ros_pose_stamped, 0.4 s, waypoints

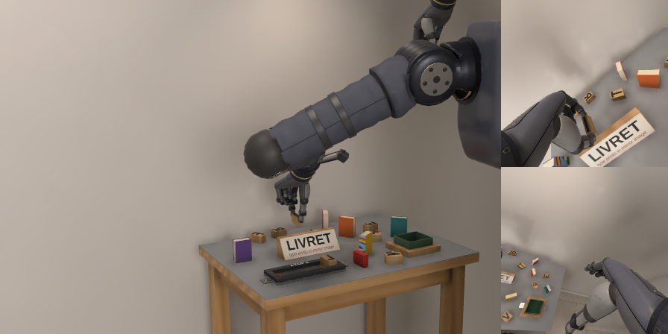R 438 58 1302, 0 0 -100, 100 0 0, 96, tips 15 -12 123, 21 106 124, 4 106 125, -13 107 122, -28 104 102. L 500 377 899, 4 1 -100, -98 -22 -4, 21, tips 15 -22 124, 15 -71 125, 6 -44 64, -10 -41 57, -21 -40 52. Camera -1010 715 1340, 97 -14 -20, -15 -99 -3
right_pose: {position: {x: 0.4379, y: 0.0582, z: 1.3019}, orientation: {x: -0.707, y: -0.707, z: 0.000, w: 0.001}}
right_gripper: {position: 0.0960}
right_thumb: {thumb_x: 0.0149, thumb_y: -0.0120, thumb_z: 0.1231}
right_index: {index_x: 0.0211, index_y: 0.1056, index_z: 0.1242}
right_middle: {middle_x: 0.0039, middle_y: 0.1063, middle_z: 0.1253}
right_ring: {ring_x: -0.0126, ring_y: 0.1067, ring_z: 0.1216}
right_little: {little_x: -0.0282, little_y: 0.1043, little_z: 0.1022}
left_pose: {position: {x: 0.4996, y: 0.3771, z: 0.8993}, orientation: {x: -0.780, y: 0.626, z: -0.012, w: 0.016}}
left_gripper: {position: 0.0207}
left_thumb: {thumb_x: 0.0151, thumb_y: -0.0216, thumb_z: 0.1242}
left_index: {index_x: 0.0150, index_y: -0.0710, index_z: 0.1252}
left_middle: {middle_x: 0.0064, middle_y: -0.0436, middle_z: 0.0644}
left_ring: {ring_x: -0.0095, ring_y: -0.0413, ring_z: 0.0573}
left_little: {little_x: -0.0212, little_y: -0.0403, little_z: 0.0523}

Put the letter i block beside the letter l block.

right_pose: {position: {x: 0.4369, y: 0.0583, z: 1.3016}, orientation: {x: -0.707, y: -0.707, z: 0.000, w: 0.000}}
left_pose: {position: {x: 0.3864, y: 0.3637, z: 0.8993}, orientation: {x: -0.796, y: 0.602, z: -0.035, w: 0.046}}
left_gripper: {position: 0.0060}
left_thumb: {thumb_x: 0.0163, thumb_y: -0.0383, thumb_z: 0.1209}
left_index: {index_x: 0.0171, index_y: -0.0542, index_z: 0.1211}
left_middle: {middle_x: 0.0064, middle_y: -0.0446, middle_z: 0.0628}
left_ring: {ring_x: -0.0096, ring_y: -0.0414, ring_z: 0.0569}
left_little: {little_x: -0.0215, little_y: -0.0420, little_z: 0.0507}
